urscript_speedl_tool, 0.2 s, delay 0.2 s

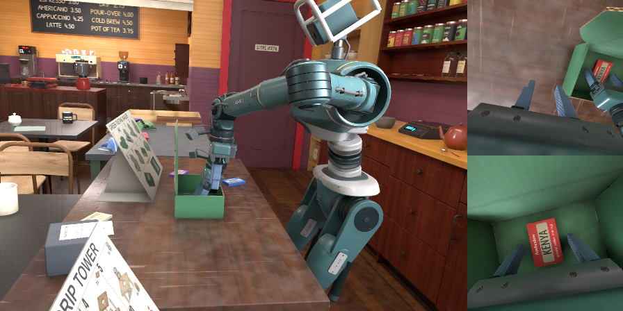R -99 439 1146, -42 91 -3, -12 -2 99, 86. L -37 313 959, -9 100 -1, -13 0 99, 40. Base. Camera 462, 1 24 97, 100 -6 0

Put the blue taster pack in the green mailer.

speedl(in_tool([0.086, 0.035, -0.202, 0.00, 0.00, 0.00]), a=5) # right
rq_move(56) # right
speedl(in_tool([0.000, 0.000, 0.000, 0.00, 0.00, 0.00]), a=5) # left
rq_move(161) # left
set_base([0.000, 0.000, 0.00])
